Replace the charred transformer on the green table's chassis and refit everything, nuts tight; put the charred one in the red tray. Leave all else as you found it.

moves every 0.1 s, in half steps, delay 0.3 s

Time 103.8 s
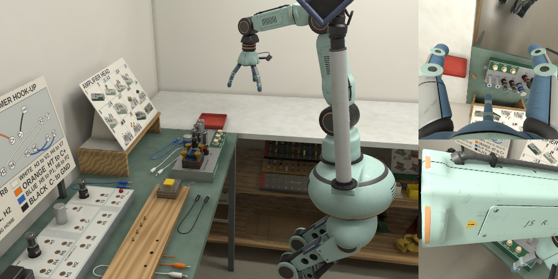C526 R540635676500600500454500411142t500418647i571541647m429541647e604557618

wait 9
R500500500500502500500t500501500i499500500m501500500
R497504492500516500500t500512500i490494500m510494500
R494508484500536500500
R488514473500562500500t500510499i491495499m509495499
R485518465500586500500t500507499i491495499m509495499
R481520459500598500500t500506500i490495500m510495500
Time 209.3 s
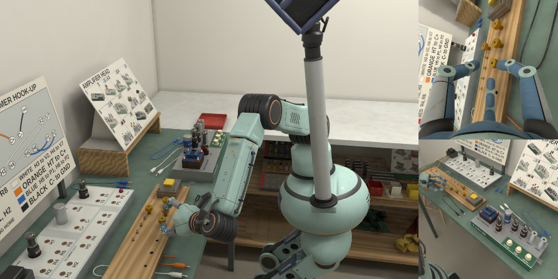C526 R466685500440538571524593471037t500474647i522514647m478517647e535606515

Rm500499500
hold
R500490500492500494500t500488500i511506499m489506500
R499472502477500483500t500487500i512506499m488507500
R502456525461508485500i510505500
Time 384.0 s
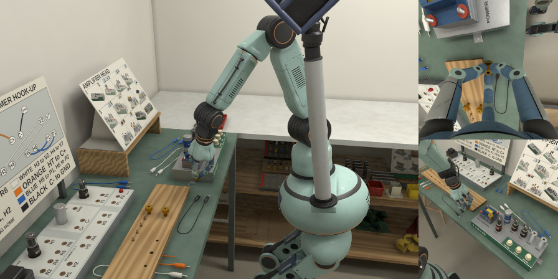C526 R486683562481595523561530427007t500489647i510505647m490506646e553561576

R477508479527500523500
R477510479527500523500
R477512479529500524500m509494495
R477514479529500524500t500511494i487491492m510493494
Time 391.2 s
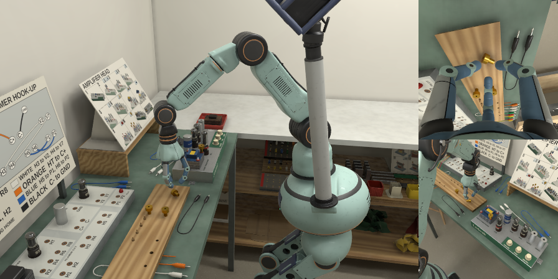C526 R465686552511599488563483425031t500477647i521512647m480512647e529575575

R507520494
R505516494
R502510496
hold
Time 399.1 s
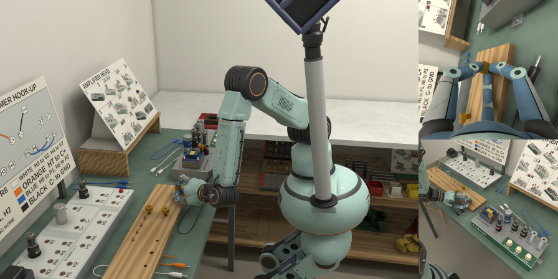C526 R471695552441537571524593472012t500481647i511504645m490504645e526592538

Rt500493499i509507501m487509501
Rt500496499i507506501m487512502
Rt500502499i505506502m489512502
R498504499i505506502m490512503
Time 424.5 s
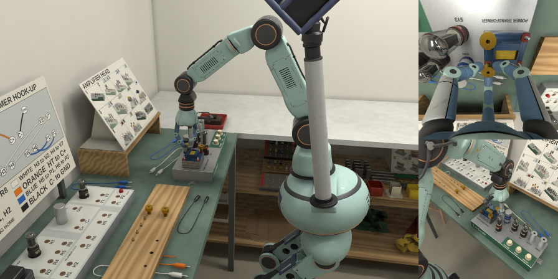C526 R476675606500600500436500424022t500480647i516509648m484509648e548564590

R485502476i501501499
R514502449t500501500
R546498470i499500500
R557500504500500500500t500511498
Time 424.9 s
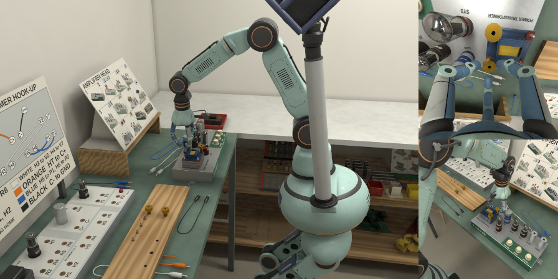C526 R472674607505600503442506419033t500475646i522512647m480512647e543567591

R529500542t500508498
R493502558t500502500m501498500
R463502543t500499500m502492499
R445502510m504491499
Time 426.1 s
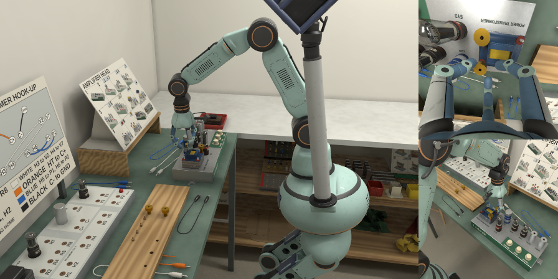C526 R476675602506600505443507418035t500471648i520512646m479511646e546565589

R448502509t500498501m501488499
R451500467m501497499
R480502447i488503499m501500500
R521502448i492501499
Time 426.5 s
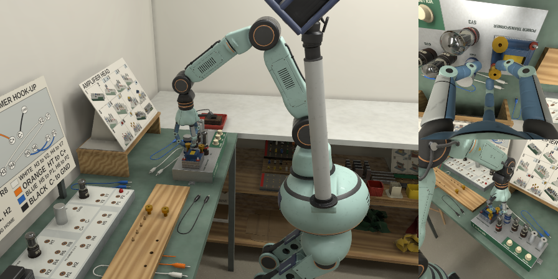C526 R475674611507600504443507418037t500477646i529511648m478513647e543567591

R555500474t500503499i498500500
R565500503t500512497
R530500540t500509497
R493500560t500502500
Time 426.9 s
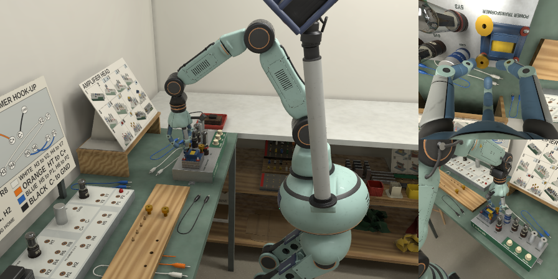C526 R472675603507600505443508418039t500466649i520512647m479512647e543566589

R462502545t500499500m501493499
R446502508m503491499
R453500468m500496499
R476500445i488503498m499498500
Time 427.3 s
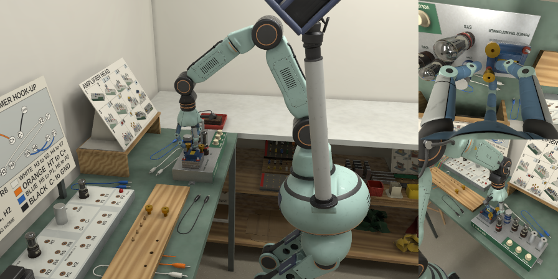C526 R479674608506600504443507418035t500478646i520512647m478521648e547564590

R520502452i491500498
R556502473t500504499i498500499
R560500503t500511498
R535500540t500508498i501500500
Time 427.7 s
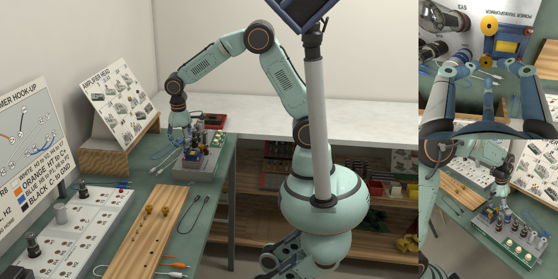C526 R471674604506600505443508418037t500468648i521513647m480512646e543567589

R494502557t500502500
R461502548t500499500m501493499
R448502509m503490498
R450500469m501496499
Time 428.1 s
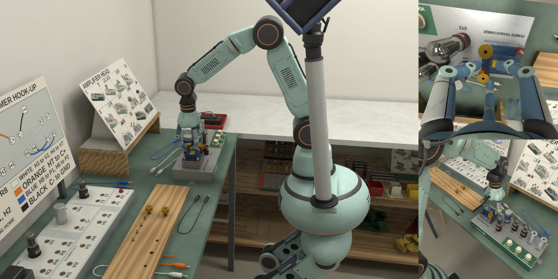C526 R480674605506600504443507418035t500477647i520512646m480521647e548564589

R480500447i490500498
R521502448i492500498
R555500476i498500499
R559500500t500512497i500501500m499500500
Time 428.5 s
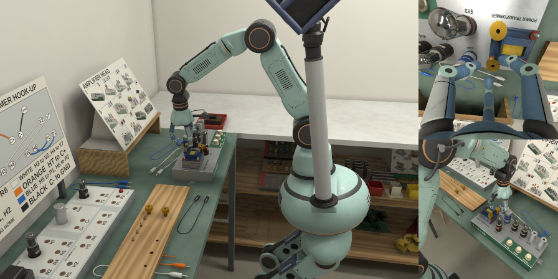C526 R472674607507600504443507418035t500476647i527512648m480513646e541568591

R519500522495500506500t500509498
R480504530491500511500t500502500
R477504522493500510500t500499500m501496500
Rm501498500
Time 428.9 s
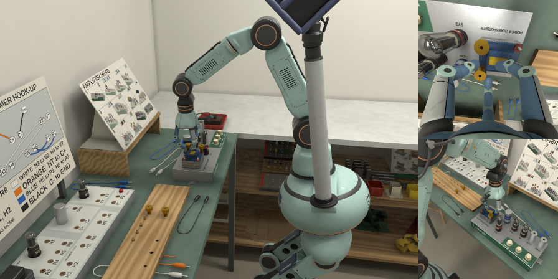C526 R479675602506600505443507418033t500475647i520512646m479512646e548564589

R498498499
hold
R497500503501502498500
R481500507503502493500
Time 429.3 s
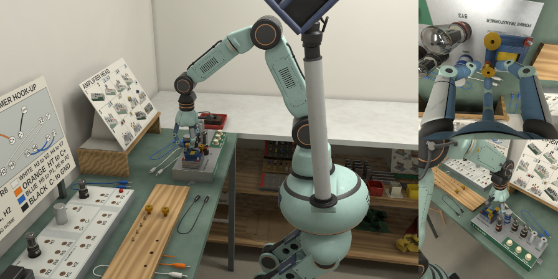C526 R476675606500600500443500418032t500477646i521512646m479512646e548564590

R468498503508500488500
R483498475507498490500
R514500449
R546500470
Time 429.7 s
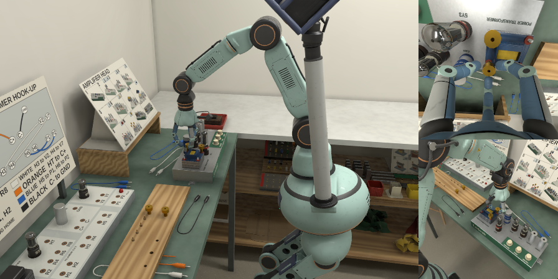C526 R475675607502600501442502419032t500476646i521512646m479512646e545565591

R557500504t500511497
R530500540t500508498
R495502559t500502500
R462502545t500499500m501493499
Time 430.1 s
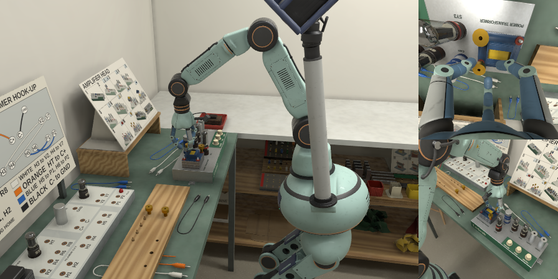C526 R478675602506600505443507418034t500473647i521512646m479512646e548564589

R445502510m503491498
R453500468m501496500
R479500444i490499498m499498500
R521502453t500500501i492500499
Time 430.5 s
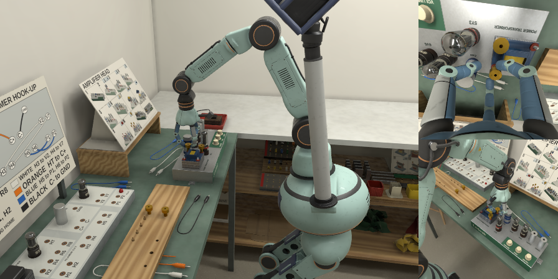C526 R475675610507600504443507418036t500477646i528511647m479514647e543567591

R556502473i497500500
R559500505t500512498i499501500
R534500542500502500500
R492502556t500502499
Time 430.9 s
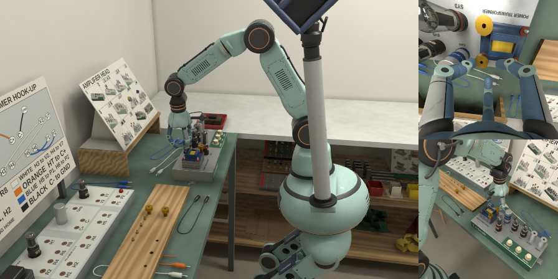C526 R474675603507600505443508418038t500467649i521511646m479512646e545565589

R461502548t500499500m501493500
R448502509m503491499
R450500469m501496499
R480502447i490500498m499498500
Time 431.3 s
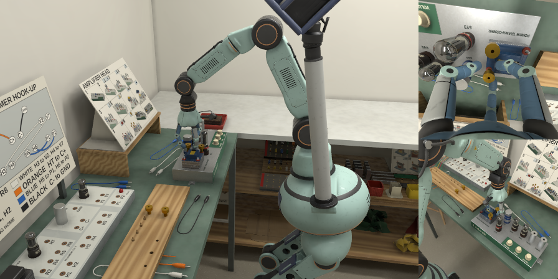C526 R478675609506600504443507418033t500478646i521512646m478517647e545566591

R521502448i491500498
R555500474i497500500
R565500503t500512497i500501500
R531500538t500509497
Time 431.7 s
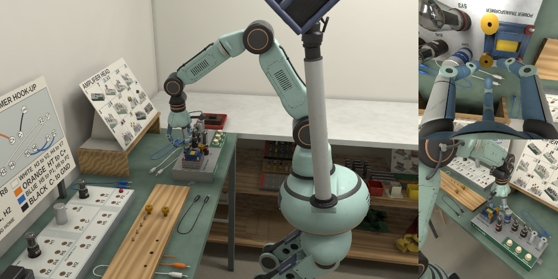C526 R471675605507600505443508418034t500474647i523512647m480512646e541568590

R493500560t500502499
R462502545t500499500m502493499
R445502510m504491498
R453500468m501496500
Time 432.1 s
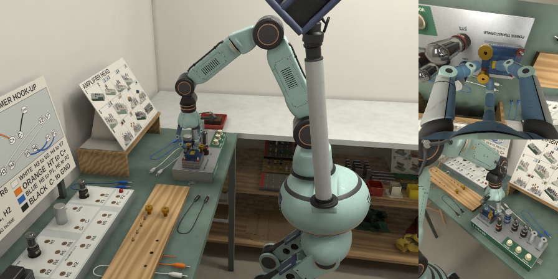C526 R480675606506600504443507418035t500478646i521512646m479523647e547565590

R477500444i489501499m499498500
R521502453i490501498
R557500471i497500500
R560500503t500511498
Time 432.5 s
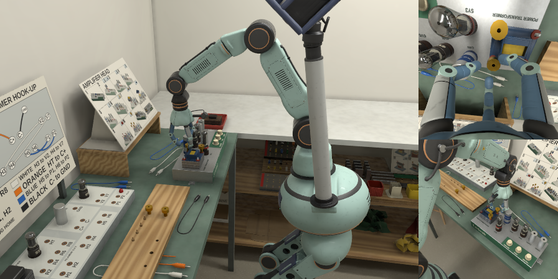C526 R472675607507600504443507418035t500477646i528511648m481512646e541568591

R534500542t500508498
R492502558t500502500
R461502548t500499500m499490500
R448502507m501488499
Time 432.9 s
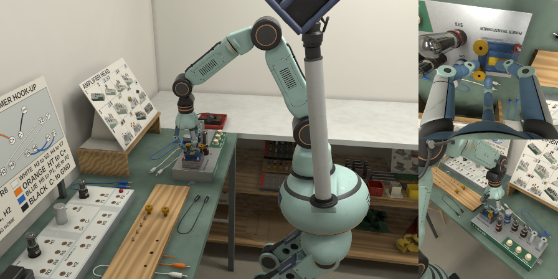C526 R479675602506600505443507418033t500475647i520512647m479513647e547564589

R450500469m501497499
R480500447i489503498
R521502448i492501498m500501500
R555500474i498500499
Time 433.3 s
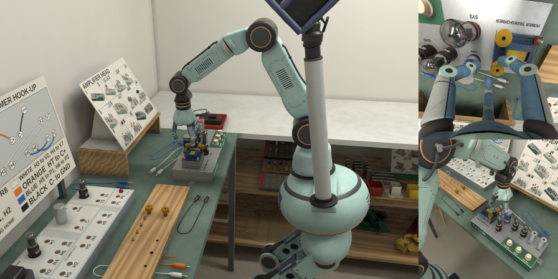C526 R474675610507600504443507418037t500476647i531509648m479512647e543567591

R562500504t500512497
R530500540t500509498i501500500
R494502561t500502500
R462502545t500499500m501493499
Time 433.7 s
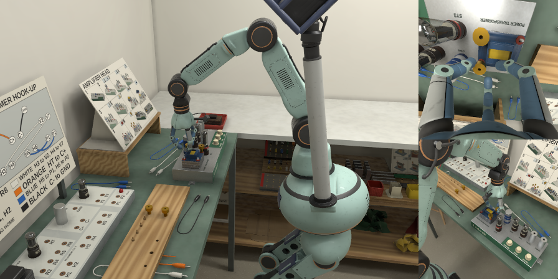C526 R476675602507600505443508418035t500470648i520512646m479512646e545565589

R449502512500500500500m503491498
R477500483497500507500t500499500m501496499
R511502474492502514500i488502498m499498500
R521500483i489499498
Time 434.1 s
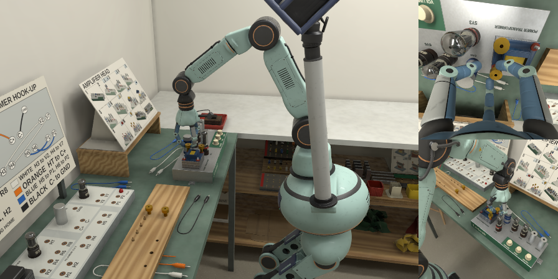C526 R477675610507600504443507418035t500477646i524512647m479515647e545566591

R511500494i495500499
R501502498499500502500i499500500
Ri501501500
hold
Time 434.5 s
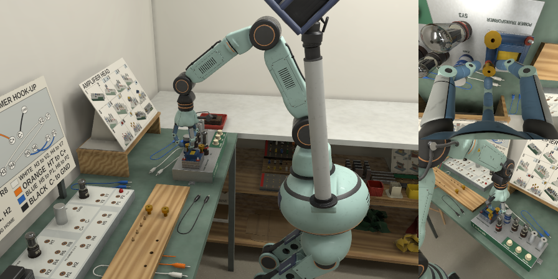C526 R476675606501600500442500418032t500476646i521512646m479512646e547565590

R497498501501500498500
R480498506506500492500
R467498505508500488500
R483500475506500492500
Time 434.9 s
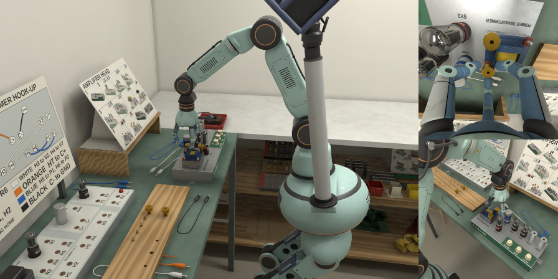C526 R476675606500600500442500418032t500476646i520512646m479512646e547565590

R514500449i500499500
R544500470
R557500504t500511497
R530500540t500508498
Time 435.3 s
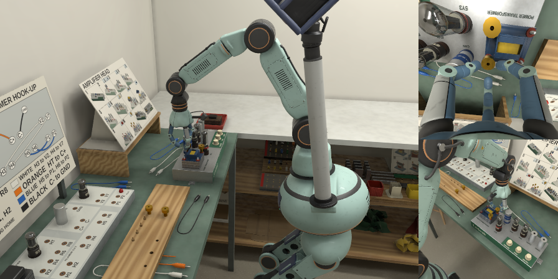C526 R472675605506600504442507419033t500474647i521513646m479512646e542567590

R495500559t500502500
R462502545t500499500m502493499
R445502510m504491498
R453500468m501496500
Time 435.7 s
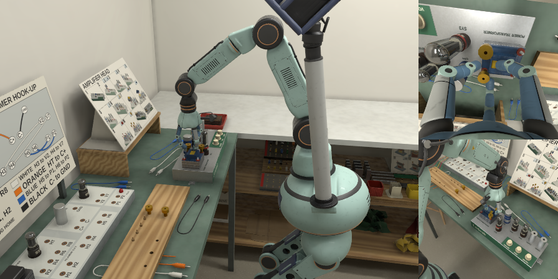C526 R480675605505600504443507418035t500477646i521512646m479521647e548564589

R477500444i488502498m499498500
R522502451500500500500i490500498
R556502473i497500499
R559502505t500511498i500500501
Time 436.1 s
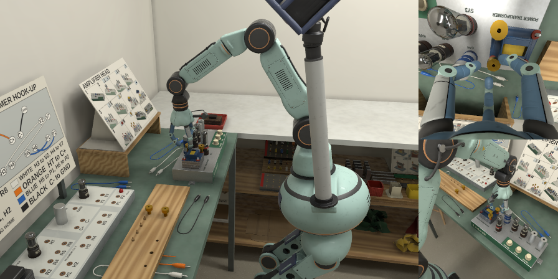C526 R472675607506600504443507418036t500476646i528512648m480512646e541568591

R535500540t500508498
R492500556t500502500i501500500m500499500
R461502548t500499500m500490500
R449502510m501488499
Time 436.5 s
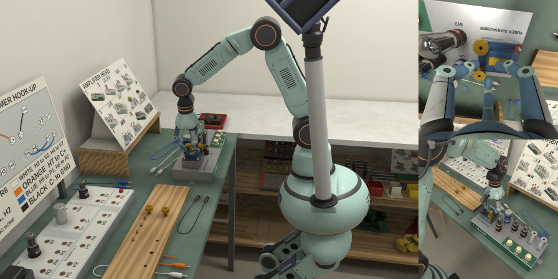C526 R480675604506600504443507418034t500476646i520512647m479517647e548564589

R451500467m501497499
R480500447i490500499
R519502447i491501499m500501500
R554500474i497501500
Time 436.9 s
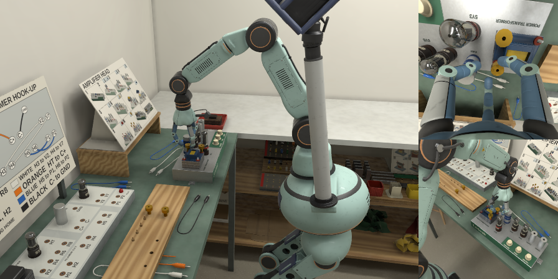C526 R474675610507600504443507418038t500476646i531509648m479512647e543567591

R565500503t500512498i499501500
R533500539t500509498i501500500
R493502560t500502500i501500500
R460502546t500499500m499489500
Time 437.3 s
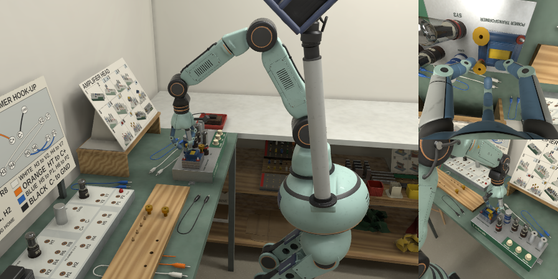C526 R478675602506600504443507418033t500473647i520512647m479512646e548564589

R443502514m497484500
R457500470m500496499
R479500444i489499498
R520500452i491501498m500501500
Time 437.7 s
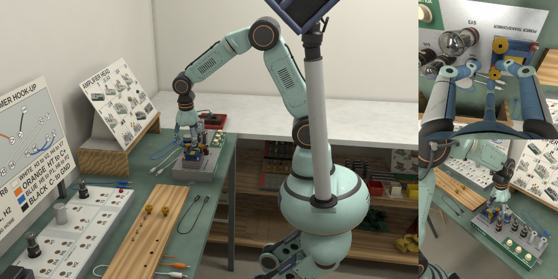C526 R477675610507600504443507418035t500477647i524512647m479515647e545566591

R554500472i497501499
R559500505t500512497
R536500538t500509497i501500500
R497502536495500506500t500502500
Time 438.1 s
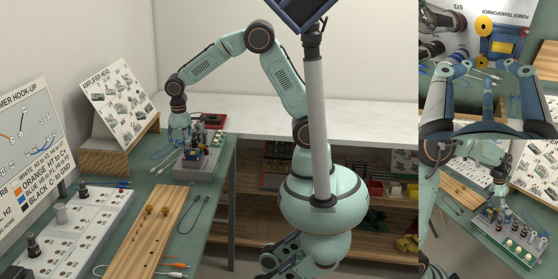C526 R472675603506600505443508418039t500466649i521511647m479511646e543567589

R472504514491500511500t500499500m502492499
R477502503494502508500t500498501m502491499
R489500500m501495499
Rm499498500
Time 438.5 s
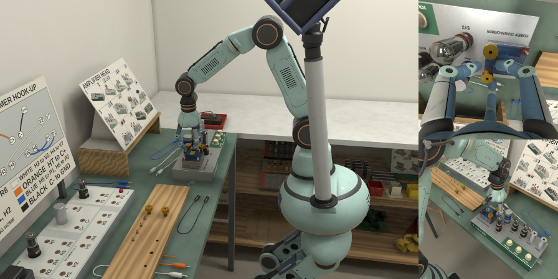C526 R479675606504600503443504418034t500478646i520512646m479521647e548564590

R500500500
R500500500500492500500t500505500i497498500m504498500
R501500498500458500500
R501502498500426500500t500505500i496498500m504498500
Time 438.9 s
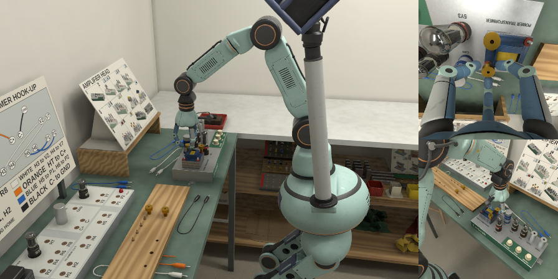C526 R476675606500600500442500418031t500476647i521512646m480511646e547565590

R500502500500446500500t500505500i496498500m504498500
Rt500500499m504498500
Rt500499499i496498500m500501500
R500500500500508500500t500505498i497498498m504498498
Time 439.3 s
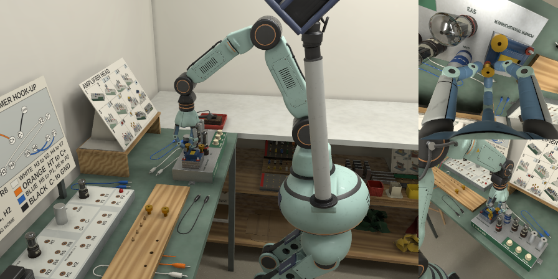C526 R476676606500600500469500405024t500480647i518510646m483510646e547565590

R500500500500542500500t500511496i491495495m510494494
R500500500500578500500t500512496i489494494m513493494
R500500500500594500500m511492494
R501500498500596500500t500511495i485495493m510491494
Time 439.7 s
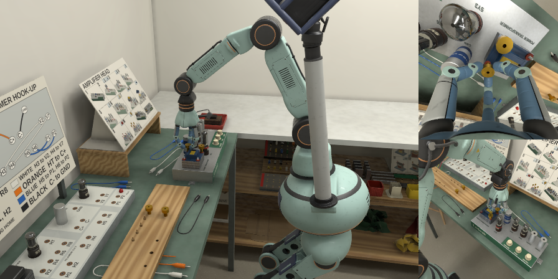C526 R476676606500600500474500403021t500481646i516509647m484509647e547565590

R500500500500596500500t500512494i483497492m510488493
R497500501500592500500t500509496i486502495m506488495
R497500501499556502500t500510495i484503494m507485494
R498498499499522502500t500512495i481503493m508484493
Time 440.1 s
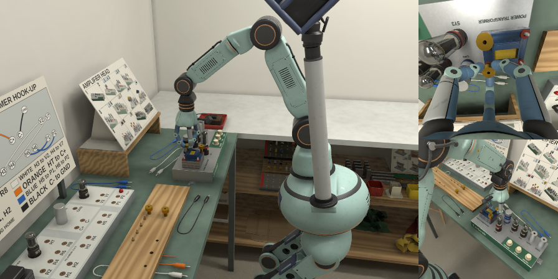C526 R476676606500600500421500438018t500483646i517504646m488512646e547565590

Rt500513494i479503492m509482492
R497500501i479504492
Rt500510495i485499494m509489494
Rt500503498i495501498m503495498
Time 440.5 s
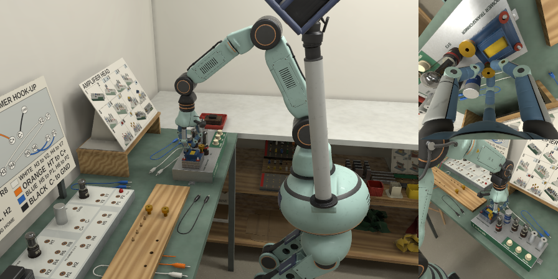C526 R476676606500600500403500478018t500484646i517503645m488513646e547565590

Rt500499500i501501500m499501500
Rt500497500i503502500m497502500
Rt500496500i504503500m495502500
Rt500486500i511511501m487504501
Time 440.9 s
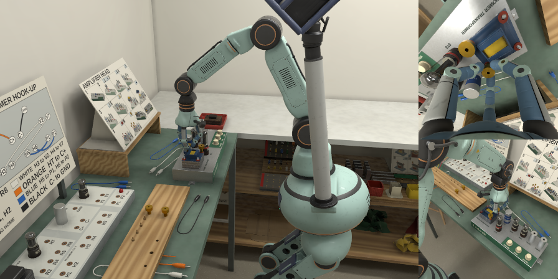C526 R476676606500600500402500478020t500482646i518503645m488513646e547565590

R500500500i509511501m488502501
Rt500492500i505508501
Ri501504500m496500500
Rm498500500
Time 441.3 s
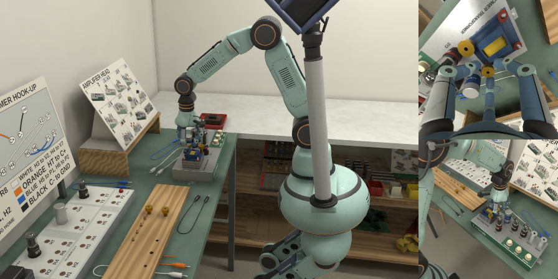C526 R476676606500600500402500478042t500470647i527512646m477516646e547565590

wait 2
R500496500
R501482498
R498468490500498500500
R486474459500490500500
